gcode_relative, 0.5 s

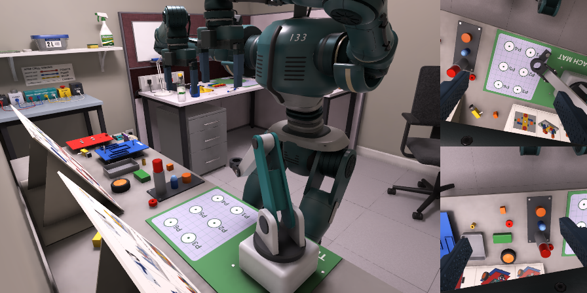R 315 -234 291, 0 0 -100, -17 99 0, 106. L 353 4 346, 0 0 -100, -6 100 0, 102. Base. Camera 803 519 452, -60 -70 -38, -75 66 -3

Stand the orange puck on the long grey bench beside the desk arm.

T1 G91 G1 X21.1 Y26.4 Z-66.3 A-0.1 B0.1 C1.7 S50.1
T2 G91 G1 X6.6 Y21.3 Z-38.9 A0.0 B0.0 C19.2 S55.5
M100 (base) 0.3 -0.3 0.0
